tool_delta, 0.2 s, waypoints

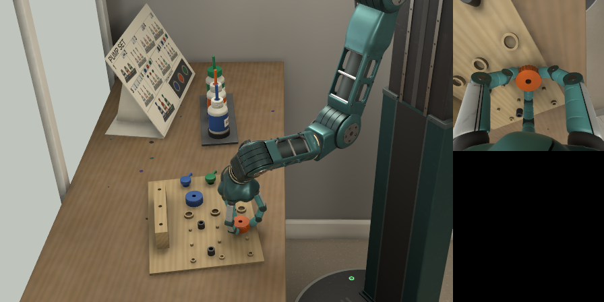R -16 1068 1257, 0 100 0, 55 0 -83, 40, tips 0 -29 152, 25 14 152, -24 14 152. Base. Camera 1094, -3 56 83, 100 5 0

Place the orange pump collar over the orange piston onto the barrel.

R501497494500500500485t500511496i485491493m515492494 B500500500
